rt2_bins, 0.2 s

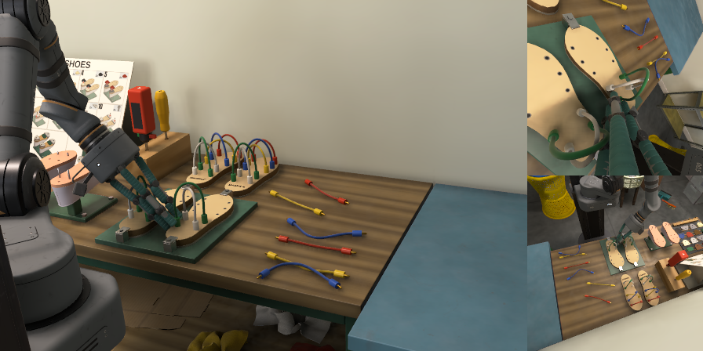R 464 54 45, 12 -63 -77, 17 -75 64, 20. Base. Camera -460 -629 598, 82 42 -39, 43 -90 -6

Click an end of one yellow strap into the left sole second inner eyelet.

0 129 127 145 133 126 126 201 128 128 128
